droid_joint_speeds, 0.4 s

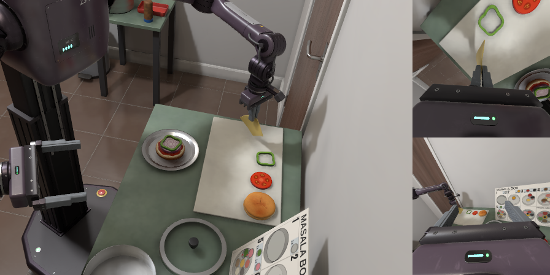R joints -26 37 49 124 -64 31 -120, 425 -291 414, 63 77 -7, 75 -63 -19, 110. L joints 57 57 -64 76 -82 -19 -93, 503 396 125, 2 4 -100, -29 -95 -5, 3. Torso joints 838. Base. Camera 893 -634 1053, -34 63 -70, 83 55 9

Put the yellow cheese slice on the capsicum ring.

[0.01, 0.01, 0.00, 0.00, 0.00, -0.01, 0.02, 0.00, 0.26, 0.32, -0.67, 1.00, 0.20, 0.13, 0.68, 1.00, -0.005, 0.000, 0.000, 0.000]
